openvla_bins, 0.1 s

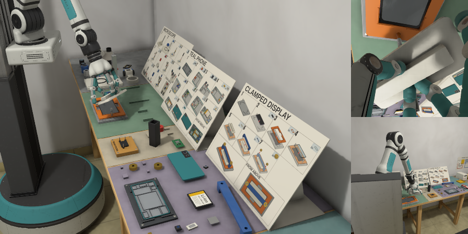R -278 -102 1566, 37 91 20, 86 -26 -44, 18, tips 0 -22 145, 89 -28 145, 8 12 145, -8 12 145, -89 -29 145. Base. Camera 747, -1 -89 -46

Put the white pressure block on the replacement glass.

124 124 137 123 110 126 6 128 128 128 128 128 128 128 128 128 128 128 128 128 128 128 128 128 128
